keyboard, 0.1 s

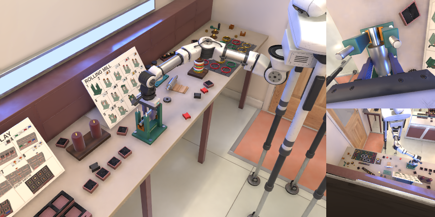R -70 989 1073, 1 100 0, -83 1 56, 42. Base. Camera 1110, 0 66 75, 100 0 0

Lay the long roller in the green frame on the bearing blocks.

> x9
